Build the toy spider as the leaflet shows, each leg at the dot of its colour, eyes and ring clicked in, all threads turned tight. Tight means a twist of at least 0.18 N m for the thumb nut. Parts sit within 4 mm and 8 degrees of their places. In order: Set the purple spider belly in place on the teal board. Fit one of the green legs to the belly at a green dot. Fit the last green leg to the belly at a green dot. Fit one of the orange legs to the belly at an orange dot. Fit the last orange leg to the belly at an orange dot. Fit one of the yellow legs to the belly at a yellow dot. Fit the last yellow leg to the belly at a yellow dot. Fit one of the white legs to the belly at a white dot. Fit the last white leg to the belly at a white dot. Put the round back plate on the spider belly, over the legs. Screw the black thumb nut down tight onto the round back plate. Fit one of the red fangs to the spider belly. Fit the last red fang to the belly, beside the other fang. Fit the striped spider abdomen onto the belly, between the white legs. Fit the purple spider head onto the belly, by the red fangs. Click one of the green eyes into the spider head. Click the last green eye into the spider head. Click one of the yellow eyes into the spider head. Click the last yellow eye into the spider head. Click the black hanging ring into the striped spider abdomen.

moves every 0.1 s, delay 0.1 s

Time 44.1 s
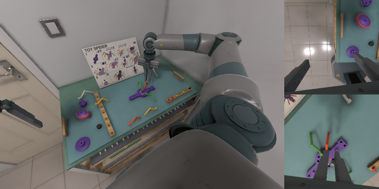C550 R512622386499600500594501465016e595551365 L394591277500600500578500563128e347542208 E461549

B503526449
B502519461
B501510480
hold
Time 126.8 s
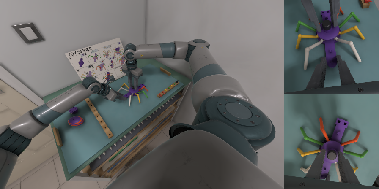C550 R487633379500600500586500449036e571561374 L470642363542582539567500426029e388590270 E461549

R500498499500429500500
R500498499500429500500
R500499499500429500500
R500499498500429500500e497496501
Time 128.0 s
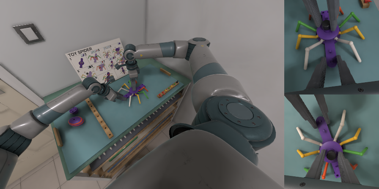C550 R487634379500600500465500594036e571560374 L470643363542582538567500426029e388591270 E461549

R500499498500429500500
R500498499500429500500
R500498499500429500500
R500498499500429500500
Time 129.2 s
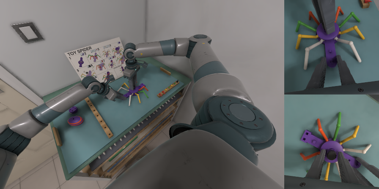C550 R487633379500600500462500407036e571557374 L470642363542582538567500426029e388591270 E461549

R500500499 L500499498
hold
R499498499500499500464
hold
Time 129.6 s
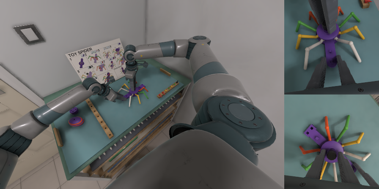C550 R487634379500600500479500402035e571558374 L470643363542582539568500426029e388591270 E461549

hold
hold
R500498499500503500500
R500498499500513500500
R500498499500527500500
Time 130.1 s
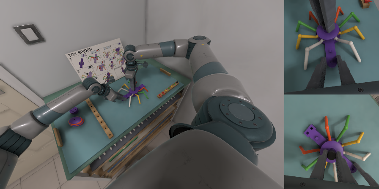C550 R487634379500600500477500403025e571558374 L470643363542582539568500426029e388591270 E461549

R500498499500544500500
R500498499500558500500
R500498498500566500500e497500501
R500498498500570500500
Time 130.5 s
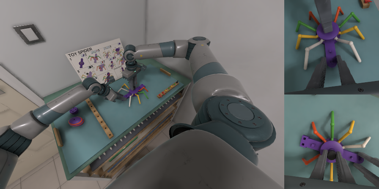C550 R487634379500600500432500426025e571558374 L470643363542582539568500426029e388591270 E461549

R500498498500570500500
R500498499500571500500
R500498499500571500500
R500498498500571500500e500501500
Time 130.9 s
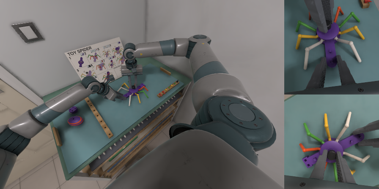C550 R487632379500600500400500499025e571557374 L470641363542582538567500426029e388590270 E461549

R500498498501571500500
R500498498501571500500
R499499499501571500500
R499499499500571501500
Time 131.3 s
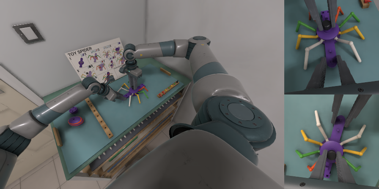C550 R487633379501600500431500572025e571558374 L470642363542582539567500426029e388590270 E461549

R499498499500571501500e499502500
R500498499501571500500
R500498499501571500500
R500498499501571500500
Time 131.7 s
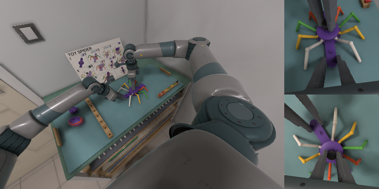C550 R487633379500600500506500600025e571559374 L470642363542582539568500426029e388590270 E461549

R500498499501571500500e500502500
R500498499501571500500
R500499499501571500500
R500499499501571500500e499502500
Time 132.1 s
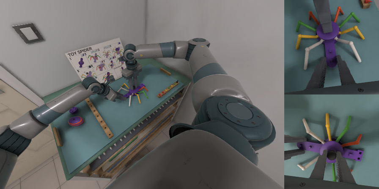C550 R487633379500600500577500564025e571560374 L470642363542582539568500426029e388590270 E461549

R500499499501572500500
R500498499500572500500
R500498499500571500500e496501501
R500498499500571500500
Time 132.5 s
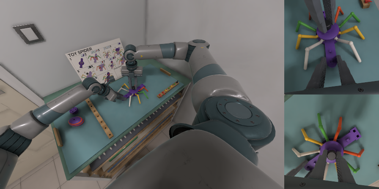C550 R487634379500600500599500486025e572562373 L470643363542582539568500426029e388591270 E461549

R500498499500571500500
R500498499500569500500
R500498499500559499500
R500498499500545499500
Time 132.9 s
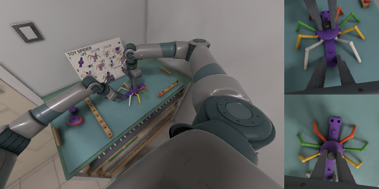C550 R487633379500600500559500419025e572561373 L470641363542582539568500426029e388590270 E461549

R500498499500527500500
hold
hold
hold
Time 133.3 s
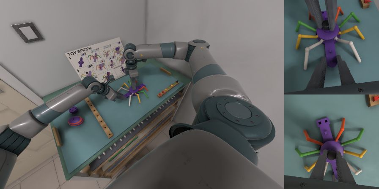C550 R487633379500600500531500405025e572562373 L470641363542582538568500426029e388590270 E461549

hold
R500498499500488500511
R500498499500474500500e496495501
R500498498500455500500
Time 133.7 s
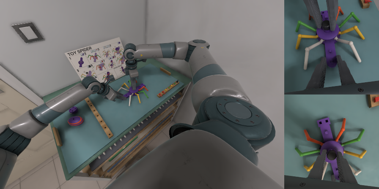C550 R487633379500600500536500407036e572562373 L470641363542582539567500426029e388590270 E461549

R500499498500442500500
R500499498500433500500
R500499499500430500500
R500499499501429500500
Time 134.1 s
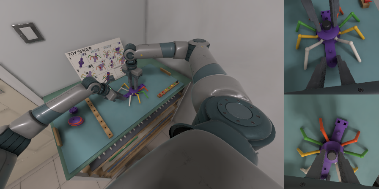C550 R487633379500600500586500449036e571561374 L470642363542582539567500426029e388590270 E461549

R500499498501429500500e497496501
R500499498500429500500
R500498499500429500500
R500499499500429500500
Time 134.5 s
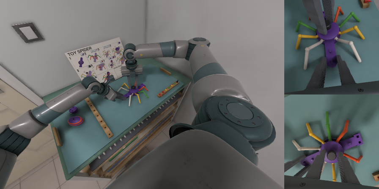C550 R487633379500600500596500528036e571559374 L470641363542582539567500426029e388590270 E461549

R500498499500429500500
R500499499500429500500e499498500
R500499499500429500500
R499499499500429500500
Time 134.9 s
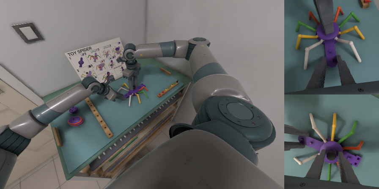C550 R487633379500600500545500589036e571560374 L470642363542582538567500426029e388591270 E461549

R500499498500429500500
R500499498500429500500e497497501
R500499498500429500500
R500499499500429500500
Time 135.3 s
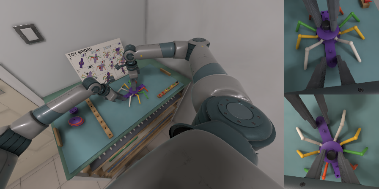C550 R487634379500600500465500594036e571560374 L470642363542582539567500426029e388591270 E461549

R500498499500429500500
R500498499500429500500
R500498499500429500500e496496501
R500499498500429500500
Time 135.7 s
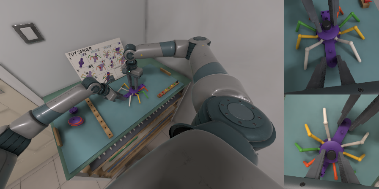C550 R487633379500600500407500538036e571558374 L470642363542582539567500426029e388590270 E461549

R500499499500429500500
R500499499500429500500
R500499499500429500500
R500499498501429500500e496497501
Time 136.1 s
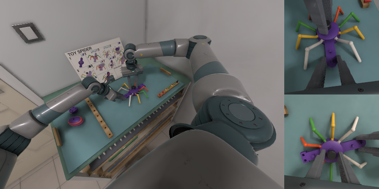C550 R487633379500600500409500458036e571557374 L470642363542582539567500426029e388590270 E461549

R500498498501431500500
R500498498501442500500
R500498499500455499500
R500499499500473499500
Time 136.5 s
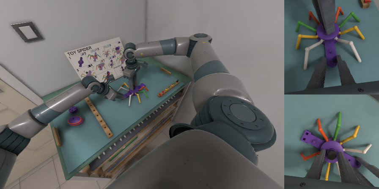C550 R487632379500600500462500407036e571555374 L470641363542582539567500426029e388590270 E461549

hold
hold
R500499499500499500464
hold
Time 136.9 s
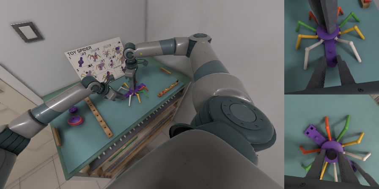C550 R487632379500600500479500402036e571555374 L470641363542582539567500426029e388590270 E461549

hold
hold
R500499499500503500500
R500499499500513500500
R500499499500527500500
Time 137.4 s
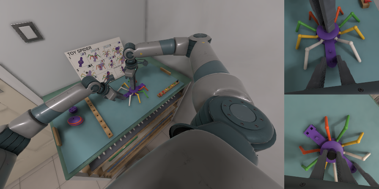C550 R487632379500600500477500403025e571555374 L470641363542582539567500426029e388590270 E461549

R500499499500544500500
R500499499501558500500e500501500
R500499499501566500500
R500499498501569500500
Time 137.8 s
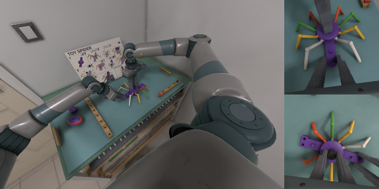C550 R487632379500600500432500426025e571557374 L470641363542582539567500426029e388590270 E461549

R500499498501570500500
R500499498500571500500e500502500
R500499499500571500500
R500499499500571500500
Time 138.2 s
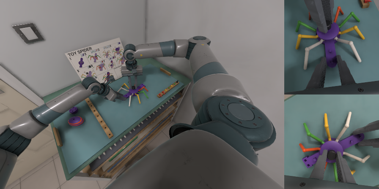C550 R487633379500600500400500499025e571558374 L470642363542582538567500426029e388590270 E461549

R500499499500571500500
R500499499500571500500e500502500
R499499499500571500500
R499499499501571500500
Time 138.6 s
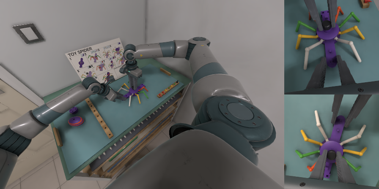C550 R487634379500600500431500572025e571559374 L470642363542582538567500426029e388591270 E461549

R499499499501571500500
R500499498501571500500e500502500
R500499498500571500500
R500499499501572500500
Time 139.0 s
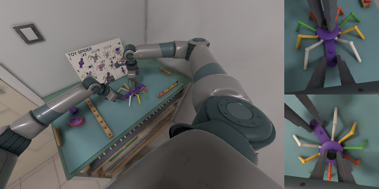C550 R487634379500600500506500600025e571560374 L470643363542582539568500426029e388591270 E461549

R500499499501572500500e500503500
R500499499501571500500
R500499499501571500500
R500499499501571500500e497500501
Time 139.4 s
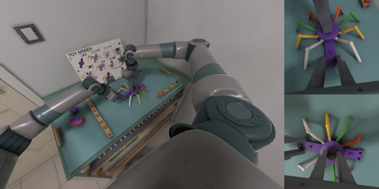C550 R487634379500600500577500563025e571561374 L470643363542582539568500426029e388591270 E461549

R500499499501571500500
R500499499500571500500
R500499499500571500500
R500499499500571500500
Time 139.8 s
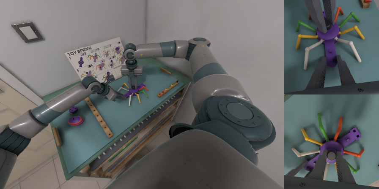C550 R487633379500600500599500487025e572560374 L470641363542582539568500426029e388590270 E461549

R500499499500571500500
R500499499500569500500e498502500
R500499499500559500500
R500499499500545500500
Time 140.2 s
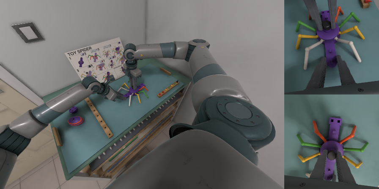C550 R487633379500600500559500419025e572561373 L470641363542582539568500426029e388590270 E461549

R500499499500527500500
hold
hold
hold
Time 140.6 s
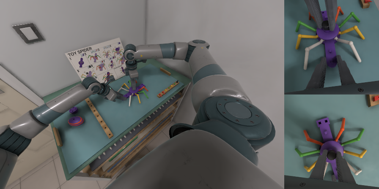C550 R487633379500600500531500405025e572562373 L470642363542582539568500426029e388590270 E461549

hold
R500499499500488500510
R500499499500474500500
R500499498500455500500
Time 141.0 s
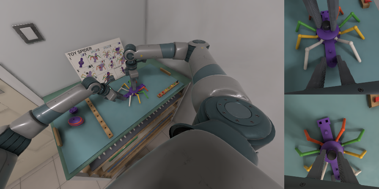C550 R487633379500600500537500407035e571562373 L470642363542582539568500426029e388590270 E461549

R500498498500442500500e496497501
R500498498500433500500
R500498499500430500500
R500499499500429500500
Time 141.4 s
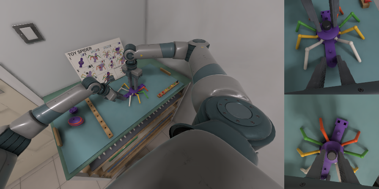C550 R487633379500600500586500449035e571561374 L470642363542582539567500426029e388590270 E461549

R500499499501429500500e497496501
R500499498501429500500
R500498498500429500500
R500499498500429500500
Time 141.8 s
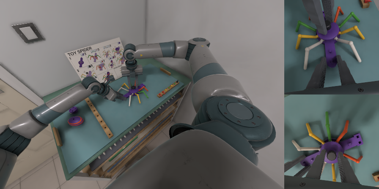C550 R487633379500600500596500528035e571560374 L470641363542582539567500426029e388590270 E461549

R500498499500429500500
R499499499500429500500e497497501
R500499499500429500500
R499499499500429500500
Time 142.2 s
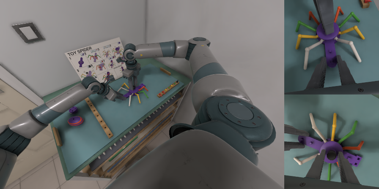C550 R487633379500600500545500589035e571559374 L470641363542582539567500426029e388590270 E461549

R500499499500429500500
R500498499500429500500
R500499499500429500500e499498500
R500499498500429500500
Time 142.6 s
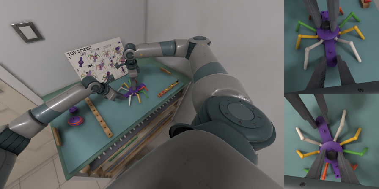C550 R487632379500600500465500594035e571558374 L470641363542582539567500426029e388590270 E461549

R500499498500429500500
R500499498500429499500
R500498499500429500500e497496501
R500498499500429500500
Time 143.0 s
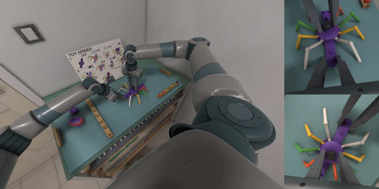C550 R487634379500600500407500538035e571559374 L470643363542582539567500426029e388591270 E461549

R500499499500429500500
R500499499500429500500
R500499499500429500500
R500498499500429500500e496496501
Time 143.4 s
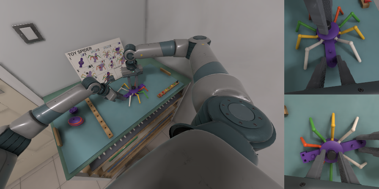C550 R487633379500600500409500458035e571558374 L470642363542582539567500426029e388590270 E461549

R500499498501431500500
R500498498501442500500
R500499498500456500500
R500499499500473500500
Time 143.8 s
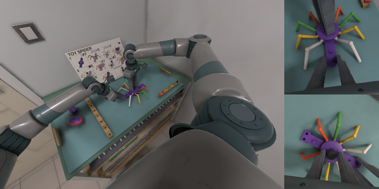C550 R487633379500600500462500407035e571556374 L470642363542582539567500426029e388590270 E461549

R500499499
hold
R500499499500499500465
hold
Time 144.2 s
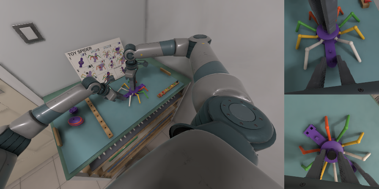C550 R487633379500600500479500402035e571556374 L470642363542582539567500426029e388590270 E461549

R500499499
hold
R500499499501503500500
R500499499501513500500
R500499499500527500500
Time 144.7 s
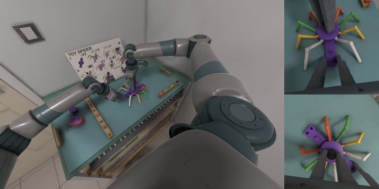C550 R487633379500600500477500403025e571556374 L470642363542582539567500426029e388590270 E461549

R500499499500544499500
R500499499500558499500
R500499499500566500500e498501500
R500499498501569500500
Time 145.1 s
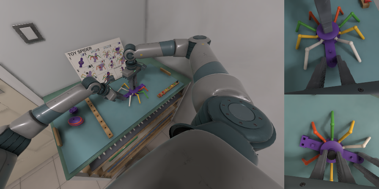C550 R487633379500600500432500426025e571557374 L470642363542582539567500426029e388590270 E461549

R500499498501570500500
R500499498500571500500
R500499498500571500500e497501501
R500499499500571500500
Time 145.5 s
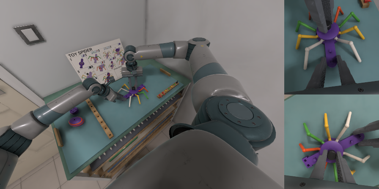C550 R487635379500600500400500498025e571560374 L470643363542582538567500426029e388591270 E461549

R500499499500571500500
R499499499500571500500
R499499499500571500500
R500499499500571500500e499503500
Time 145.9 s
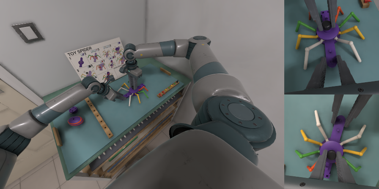C550 R487633379500600500431500572025e571558374 L470641363542582538567500426029e388590270 E461549

R500499499500571500500
R500499498500572500500
R500499498500572500500e499502500 L500499499501500500500
R500499499500571500500
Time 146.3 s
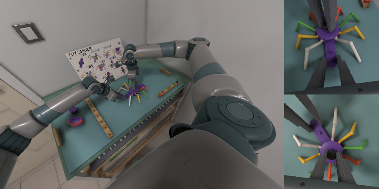C550 R487634379500600500506500600025e571559374 L470642363542582539568500426029e388590270 E461549

R499499499500571500500
R499499499500571500500
R500499499500571500500e499503500
R500499498500571500500
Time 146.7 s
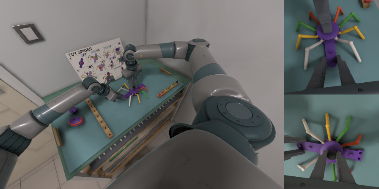C550 R487634379500600500577500563025e571561374 L470642363542582539568500426029e388591270 E461549

R500499499501571500500
R500499499501571500500e499503500
R500499499500571500500
R500499499500571500500
